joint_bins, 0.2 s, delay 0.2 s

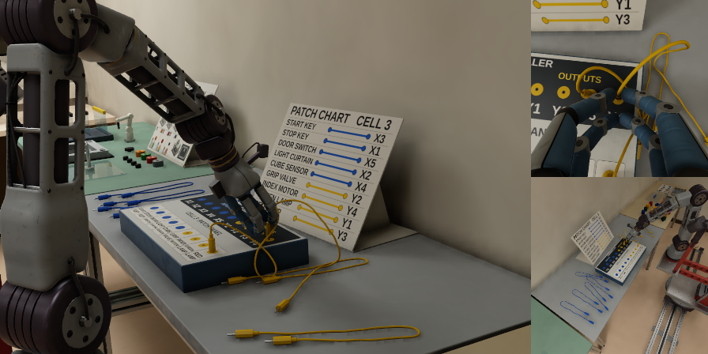R joints -31 3 125 -23 29 132, 760 212 96, 46 5 -89, 13 -99 1, 5, tips 19 -11 147, 18 10 147, -18 6 147, -18 -8 147. Torso joints 195. Base. Camera 203 -1000 510, 42 88 -23, 90 -44 -6

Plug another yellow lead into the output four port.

128 129 130 125 125 131 0 129 132 126 128 121 124 128 122 125 128 134 125 128 128 128 128
